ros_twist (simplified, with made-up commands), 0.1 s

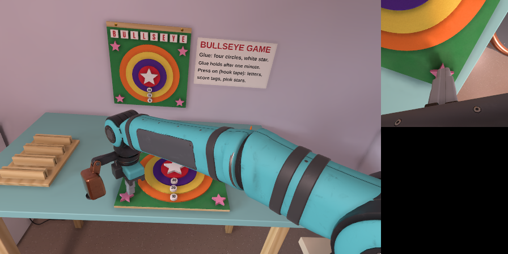R 315 457 49, 0 0 -100, -61 -79 0, 0. Camera -145 188 600, 84 18 -52, 25 -96 8

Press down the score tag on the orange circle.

twist: {linear: {x: 0.080, y: -0.268, z: 0.018}, angular: {x: 0.00, y: 0.00, z: 0.00}}
gripper: {position: 0.000}
